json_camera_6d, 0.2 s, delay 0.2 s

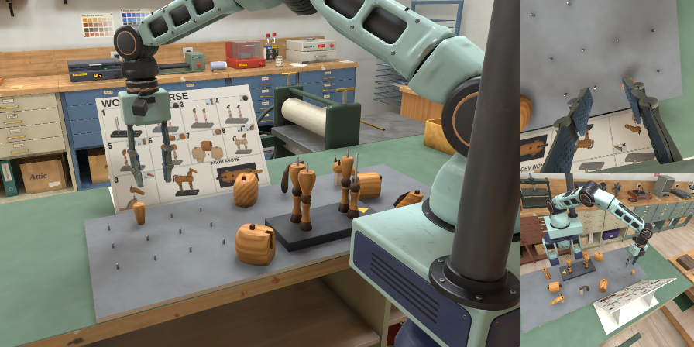R -237 1 946, 2 93 36, -91 17 -37, 49. Base. Camera 479, -2 -93 -37
{"arm": {"position": [-0.237, 0.001, 0.946], "rotation": [0.408, 0.317, -0.856, -0.913, 0.167, -0.373], "gripper": 0.049}, "base": [0.000, 0.000, 0.000]}

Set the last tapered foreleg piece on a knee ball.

{"arm": {"position": [-0.278, 0.030, 0.966], "rotation": [0.410, 0.327, -0.851, -0.912, 0.162, -0.377], "gripper": 0.049}, "base": [0.000, 0.000, 0.000]}
